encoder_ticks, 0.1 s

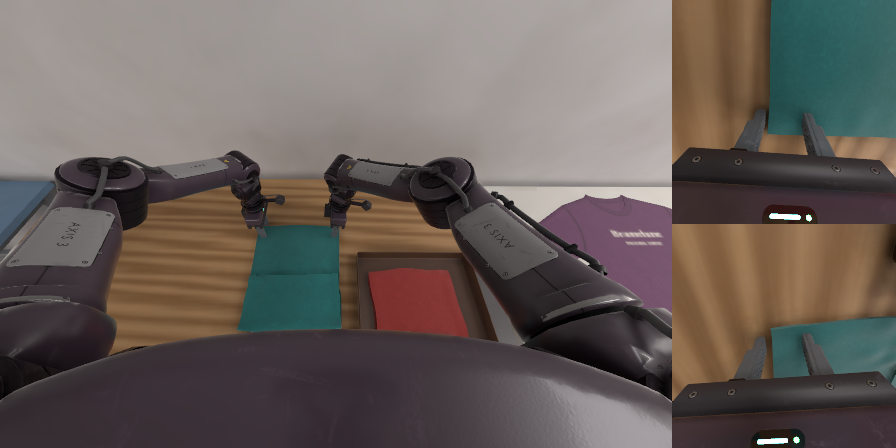R joints 77 -7 -125 39 -54 24 55, 554 8 17, -8 13 -99, -100 -2 8, 44. L joints 79 27 -119 56 -59 12 35, 552 263 15, -8 0 -100, -100 -2 8, 44. Torso joints 858. Base. Head 0 57. Camera 129 2 715, 54 0 -84, 0 -100 0
2921,1973,626,2493,1439,2319,2675,44,2945,2354,693,2684,1375,2184,2449,44,858,0,0,2048,2049,2700

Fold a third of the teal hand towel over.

2916,1974,628,2491,1446,2316,2674,44,2940,2352,693,2679,1379,2184,2447,44,858,0,0,2048,2049,2700
